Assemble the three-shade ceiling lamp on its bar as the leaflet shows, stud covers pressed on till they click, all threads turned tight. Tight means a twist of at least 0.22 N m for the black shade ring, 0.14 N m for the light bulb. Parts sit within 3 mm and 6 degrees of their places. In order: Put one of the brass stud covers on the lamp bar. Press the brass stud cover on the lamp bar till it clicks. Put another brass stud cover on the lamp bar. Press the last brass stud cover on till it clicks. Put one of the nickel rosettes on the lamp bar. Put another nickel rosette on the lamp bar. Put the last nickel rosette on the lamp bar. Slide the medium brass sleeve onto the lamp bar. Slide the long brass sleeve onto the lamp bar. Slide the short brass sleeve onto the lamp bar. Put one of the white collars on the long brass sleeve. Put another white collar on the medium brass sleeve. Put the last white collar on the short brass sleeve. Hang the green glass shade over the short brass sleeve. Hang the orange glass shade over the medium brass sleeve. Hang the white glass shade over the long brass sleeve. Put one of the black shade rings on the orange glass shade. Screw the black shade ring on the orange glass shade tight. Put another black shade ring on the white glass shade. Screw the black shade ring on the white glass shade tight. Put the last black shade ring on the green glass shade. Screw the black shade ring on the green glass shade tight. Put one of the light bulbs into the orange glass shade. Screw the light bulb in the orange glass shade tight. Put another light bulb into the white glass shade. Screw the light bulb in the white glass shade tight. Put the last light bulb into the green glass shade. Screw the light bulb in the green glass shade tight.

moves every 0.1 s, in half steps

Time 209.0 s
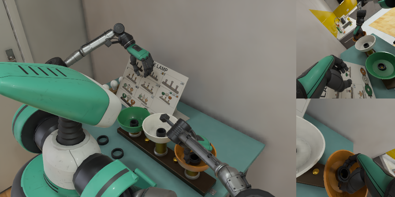C535 R542674406499600501590501544048t515514624i524577625m506577625r490542556l478541551e552614315 L492637499512599491419515557027t515475625i521432625m504433625r487432622l473429609e400623485

R500502502498608498500m500490498r500501499e497442628
R500500500498608498500
R500500500498610498500e485470608
R500502502496610499500e474460598
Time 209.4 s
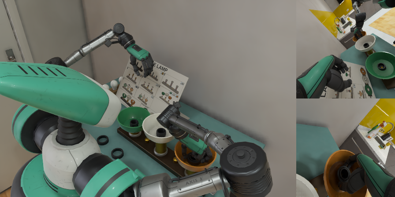C535 R542674406500600502595501470048t514514624i524577625m506577625r490543556l478541551e551605338 L492637499512599491419515557027t515475625i521432625m504433625r487432622l473429609e400623485

R500500502498600498500e468456576
R500500500498562500500
R500500500498524500500
hold
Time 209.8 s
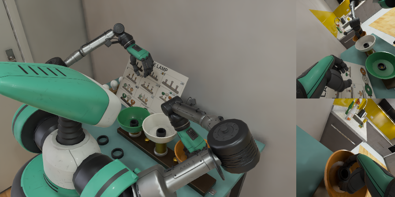C535 R542674406500600501571500430048t513514624i524577625m506577625r490543556l478541551e547600348 L492637499512599491419515557027t515475625i521432625m504433625r487432622l473429609e400623485

R500500502500500500500
Rt503515498i499493499m500493498
Rt501504500i500498500m500498500
R500498500t500499500i500501500m500501500
R500498500500498500500t500499500i500501500m500501500
R500500500500488500500t500498500i500502500m500502500
R500500500500452500500t500498500i500502500m500502500e502492473
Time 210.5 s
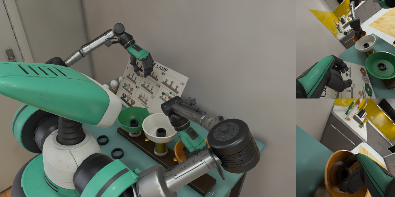C535 R542674406501600501573500432052t513512624i524579625m506579625r490543556l478541551e547600348 L492637499512599491419515557027t515475625i521432625m504433625r487432622l473429609e400623485

R500500500500414500500t501494500i500506500m500507500r500499502l500499502
R500498498500394500500t501493500i500509500m500509500r500498504l500499503
R500498498500392500500e513512405
R500498498500392500500t501497500r500499506l501499505
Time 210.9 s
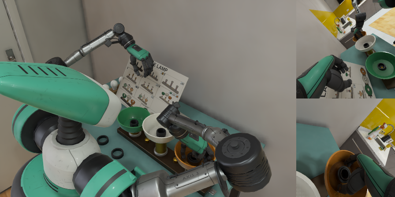C535 R542674406500600500600500491067t514506624i524587625m506588626r490541559l478540554e549601334 L492637499512599491419515557027t515475625i521432625m504433625r487432622l473429609e400623485

R498500500500390502500t501499500
R498500500500390502500t501500500r500499504l500500503e509578373
R500500498502390502500r500500502l500500502
R502500498502392500500r500500502
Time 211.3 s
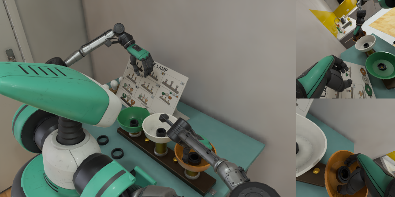C535 R541674406499600499578501563069t515505624i524588625m506589625r490540564l478540558e550613310 L492637499512599491419515557027t515475625i521432625m504433625r487432622l473429609e400623485

R502500500502392500500
R500500500502396502500l500499501
R502500500502400502500
R502500500502400502500
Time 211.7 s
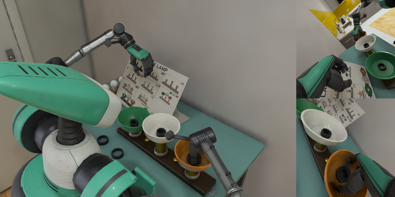C535 R541674406500600499516501599069t515505624i524588625m506589625r490540566l478539559e547624298 L492637499512599491419515557027t515475625i521432625m504433625r487432622l473429609e400623485

R502500500500400502500
R500498502501398504500
R500498502501396504500
R500500502501392504500
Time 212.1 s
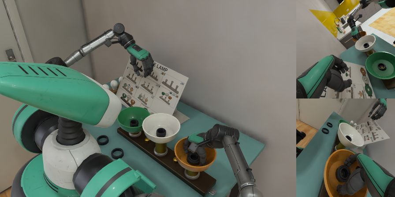C535 R542674406501600499455501590069t515505624i524588625m506589625r490540566l478539559e550623304 L492637499512599491419515557027t515475625i521432625m504433625r487432622l473429609e400623485

R498500500500390502500
R498500500500390502500
R498498500498392502500
R498498502498392502500e513492601
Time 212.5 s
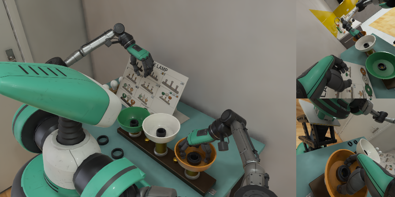C535 R542674406501600500406501534069t515505624i524588625m506589625r490540566l478539559e555622322 L492637499512599491419515557027t515475625i521432625m504433625r487432622l473429609e400623485

R498500502498390502500
R498500500498390500500e497482594
R498500500498390500500
R500498500498392498500e488484577
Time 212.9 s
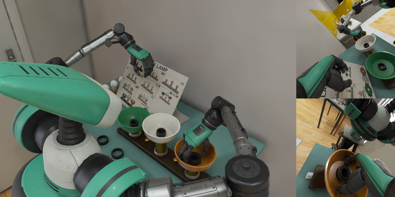C535 R542674406500600501413500451069t515505624i524588625m506589625r490540566l478539559e555620340 L492637499512599491419515557027t515475625i521432625m504433625r487432622l473429609e400624485

R498500500498392498500e485480567
R500498500498390498500e482464552
R500498498500392498500e476448538
R500498498498422498500
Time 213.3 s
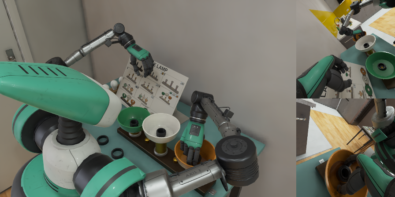C535 R542674406500600501462500407069t515505624i524588625m506589625r490540566l478539559e552614351 L492637499512599491419515557027t515475625i521432625m504433625r487432622l473429609e400623485

R500498498498462498500
R500498500
hold
Rt500502500i500498500m500499500
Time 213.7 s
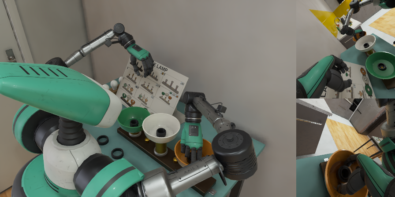C535 R542674406501600500487500401069t515505624i524588625m506589625r490540566l478539559e551612352 L492637499512599491419515557027t515475625i521432625m504433625r487432622l473429609e400624485

Rt500506500i500495500m500495500
Ri500495500
Rt500506500i500495500m500495500
Rt500505500i500495500m500495500
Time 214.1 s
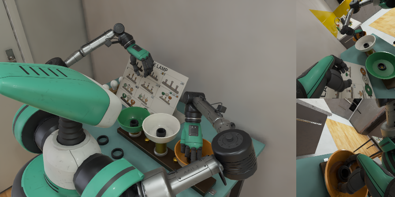C535 R542674406501600500487500401058t515511624i524583625m506584625r490540566l478539559e551612352 L492637499512599491419515557027t515475625i521432625m504433625r487432622l473429609e400624485

Rt500504500i500495500m500495500
Rt500504500i500495500m501495500
Rt500504500i500495500m501500500
Rt500501500i500499500m500499499
Rt500509500i499496500m500495499r500500499l501501499
Rt501517498i499493499m499491498r500500497l501500497
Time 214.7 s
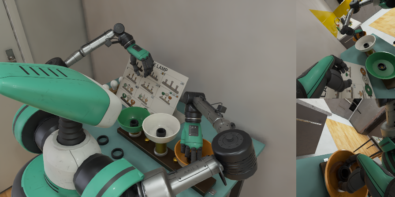C535 R542674406501600500487500401049t515515625i524579626m506580625r490540565l479539559e551612352 L492637499512599491419515557027t515475625i521432625m504433625r487432622l473429609e400624485

Rt501520497i499490499m500489498
R500500500500502500500r500500497l501500497
R500500500500530500500t501520496i499488498m500488497r500500497l501500497e501500496
R500500500500572500500
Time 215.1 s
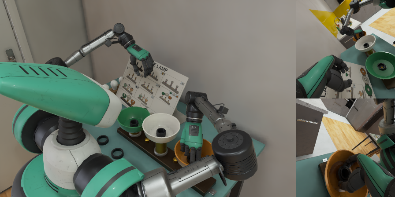C535 R542674406501600500474500404048t515516624i524578625m506579625r491540561l480539555e551612352 L492637499512599491419515557027t515475625i521432625m504433625r487432622l473429609e400624485

R500500500500600500500t502520496r500500497l500500498e510508472
R500500500500608500500
R500500500502608500500r499501497l500501498e513508443
R500500500502608500500e511504429
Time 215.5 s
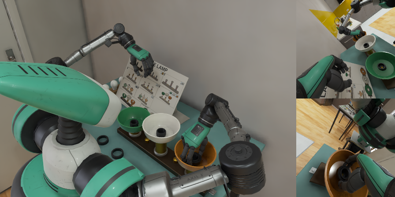C535 R542674406501600499415500448048t515516624i524578625m506579625r490541558l479540553e553614344 L492637499512599491419515557027t515475625i521432625m504433625r487432622l473429609e400623485

R500500500502610500500
R500500502502610502500r500501499l500501499
R500500502502608500500
R500500500500608500500
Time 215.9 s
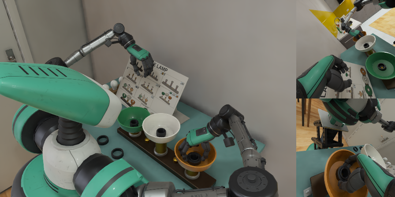C535 R541675406500600499402501521048t516516624i524578625m506579625r490542557l479541552e554616326 L492637499512599491419515557027t515475625i521432625m504433625r487432622l473429609e400624485

R500500500500608500500m500489498r500501499l500501499
R500500500502610500500
R500500500502610498500
R500500500502608498500
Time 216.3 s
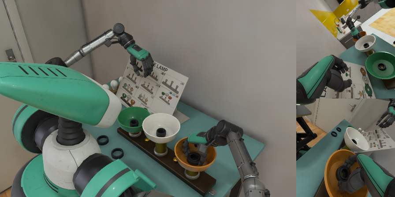C535 R541675406500600499445501583048t516515624i524578625m507579625r490542556l478542551e551621307 L492637499512599491419515557027t515475625i521432625m504433625r487432622l473429609e400624485

R500498500500604500500
R500498502500600500500
R500500502500598500500
R500500500500598498500e501508496
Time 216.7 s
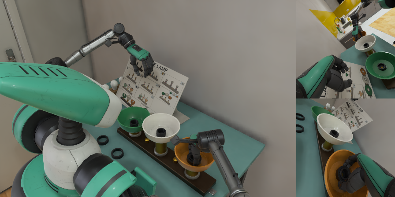C535 R541675406499600500511500599048t516515624i524577625m507578625r490542556l478542551e547624298 L492637499512599491419515557027t515475625i521432625m504433625r487432622l473429609e400624485

R500498500500600498500
R500500500500604498500
R500498500500608498500
R500498500500610500500
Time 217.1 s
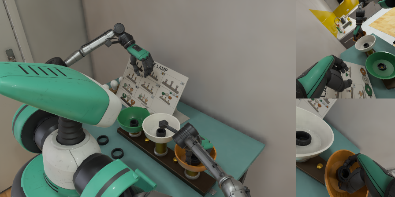C535 R541675406499600501574500567048t516515624i524577625m507578625r490542556l478542551e550620305 L492637499512599491419515557027t515475625i521432625m504433625r487432622l473429609e400623485

R500498500498610500500e518438619
R498498500498610498500e507432629
R500498500496610499500
R500498500496612499500e491460619
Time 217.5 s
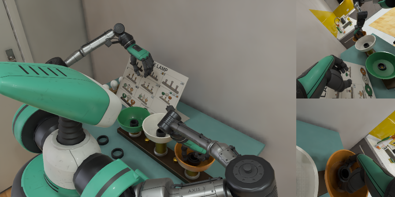C535 R541675406499600501600501497048t515515624i524577625m507578625r490542556l478542551e552609328 L492637499512599491419515557027t515475625i521432625m504433625r487432622l473429609e400623485

R498498500496610501500e481462607
R498498500496610501500e469450592
R498496500498598500500e471462570
R498496500498560498500
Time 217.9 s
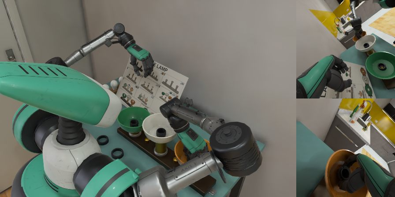C535 R541675406500600501574500433048t515515624i524577625m507579625r490542556l478542551e548601346 L492637499512599491419515557027t515475625i521432625m504433625r487432622l473429609e400623485

hold
R498496498498504502500
hold
hold
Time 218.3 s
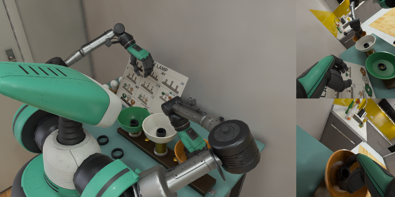C535 R541675406500600500571500430048t515515624i524577625m507579625r490542556l478542551e548601348 L492637499512599491419515557027t515475625i521432625m504433625r487432622l473429609e400623485

hold
Rt501519497i499491499m499490498r500501500
Rt500509499i500496500m500496499
R498494500t500499500i500501500m501500500r500499500
R498496500500490500500m500501500r500499500
R498496500500456500500t500498500i500501500m500501500
R500498500500418500500t500498500i500502500m500502500e506494450
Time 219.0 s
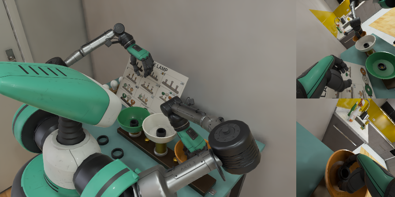C535 R541674406500600500579500439052t515514624i524580625m507581626r490542556l478542551e548601347 L492637499512599491419515557027t515475625i521432625m504433625r487432622l473429609e400623485

R500500498500396500500t500496500i500503500m500504500
R500500498502392500500t500491500i499509500m500509500r500500503l500498504
R500500498502392502500i499508500m500507500r500499504l500499503e511524393
R500500498500392502500t500495500r500499507l501498506
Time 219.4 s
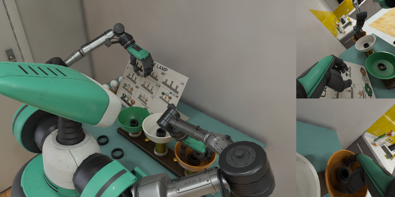C535 R541674406499600500600501508067t515506625i524587626m507588626r490541559l478540553e550603329 L492637499512599491419515557027t515475625i521432625m504433625r487432622l473429609e400623485

R500500498500390500500i500501500
R500500498502390500500r500499504l500500503
R500500498502392502500r500500502l500500502
R502502498502392502500r500500502l500500502
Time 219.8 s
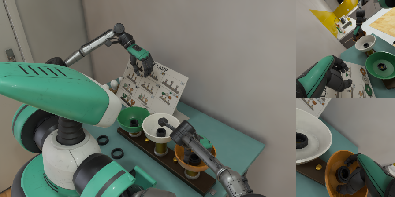C535 R541674406500600499573500569069t515505624i524589626m507589626r490540564l478540557e549616306 L492637499512599491419515557027t515475625i521432625m504433625r487432622l473429609e400623485

R502502500502396502500
R502500502502400502500
R502500502500402502500
R502500500500402502500
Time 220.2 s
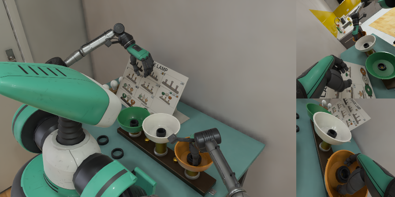C535 R541674406501600499500501600069t515505624i524589626m507589626r490541566l479539559e547624298 L492637499512599491419515557027t515475625i521432625m504433625r487432622l473429609e400623485

R502500500501398504500
R500500500501394504500
R500500502501392504500
R500500502501392504500
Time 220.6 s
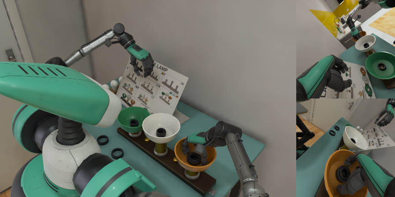C535 R542674406501600500434501575069t515505624i524589626m507589626r490541566l479539559e551622307 L492637499512599491419515557027t515475625i521432625m504433625r487432622l473429609e400623485

R500500500500392502500
R498500500498390502500e521488600
R498500500498390502500
R498500502498390502500e507490600
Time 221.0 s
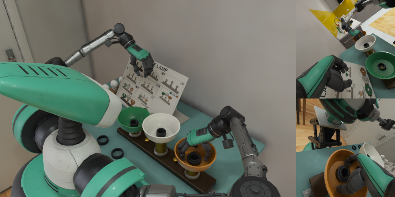C535 R542674406500600501400500508069t515505624i524589626m507589626r490541566l479539559e556621326 L492637499512599491419515557027t515475625i521432625m504433625r487432622l473429609e400623485

R498500500498392500500e498486596 Le500496500
R500500500498392498500e492482586
R500496500498392498500e488482575
R500502498498390498500
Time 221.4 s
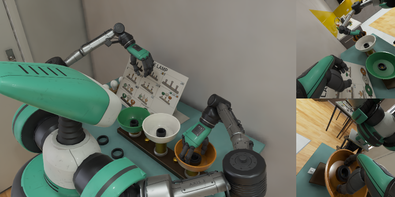C535 R542674406500600501422501437069t515505624i524589626m507589626r490541566l479539559e555618343 L492637499512599491419515557027t515475625i521432625m504433625r487432622l473429609e400623485

R500500500498390500500e485478555
R500500500498392500500e481466544
R500498498498418498500
R498500498498458498500
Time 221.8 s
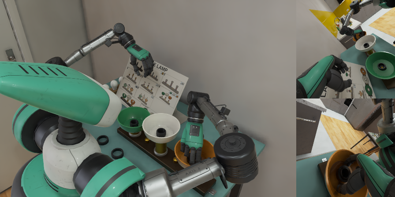C535 R542675406499600500482500402069t515505624i524589626m507589626r490541566l479539559e552614351 L492637499512599491419515557027t515475625i521432625m504433625r487432622l473429609e400623485

hold
hold
hold
Rt500505500i500496500m500495500
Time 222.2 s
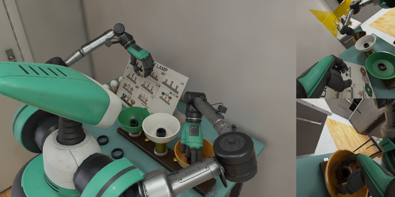C535 R542675406500600500487500401069t515505624i524589626m507589626r490541566l479539559e552614352 L492637499512599491419515557027t515475625i521432625m504433625r487432622l473429609e400623485

hold
Ri500496500m500495500
Rt500504500i500495500m500495500
Rt500504500m500494500
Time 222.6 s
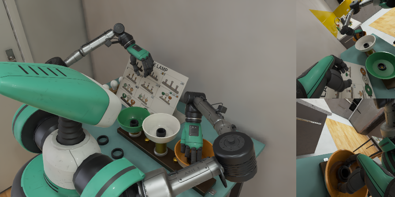C535 R542675406500600500487500401059t515510624i524583626m507583626r490541566l479539559e552614352 L492637499512599491419515557027t515475625i521432625m504433625r487432622l473429609e400623485

Rt500504500i500495500m500494500
Rt500504500i500495500m500494500
Rt500504500i500495500m500500499
Rt500504500i500501500
Rt500505500i500498500m500496499
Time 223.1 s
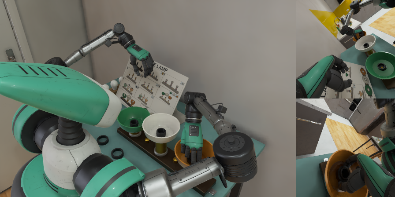C535 R542675406500600500487500401051t515514625i524580626m507580625r490541566l479539559e552614352 L492637499512599491419515557027t515475625i521432625m504433625r487432622l473429609e400623485

Rt500512498i499493499m499491498r500500498l500500498
Rt501519496i499488498m499487497r500500497
R500500500500526500500l501500497e500498498
R500500500500568500500t502520496i499488498m500487497r500500497
R500498500500598498500r500500497l501501498e509506470 Le500502500
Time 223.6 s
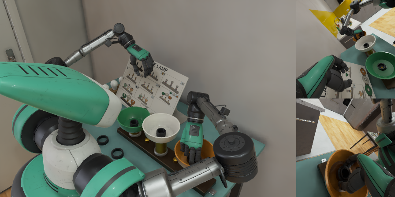C535 R542675406500600500467500406048t515516624i524578625m506578625r491541562l479539556e552614351 L492637499512599491419515557027t515475625i521432625m504433625r487432622l473429609e400623485

R500498500500608500500t501519497l500501498
R500500500500610500500r499500497l500500498e513506443 Le500502500
R500500500502610500500l500500498
R500498500502610500500m500488498r500501497l500501498e507504420
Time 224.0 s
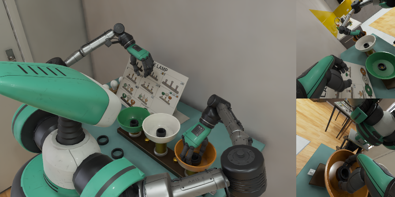C535 R541675406500600499411500454048t515515624i524578625m506578625r490540559l479540554e554615340 L492637499512599491419515557027t515475625i521432625m504433625r487432622l473429609e400624485

R500500500502610500500 Le500496500
R500500502500610500500
R502498500500610500500r500501498l500501498
R502500500502610500500
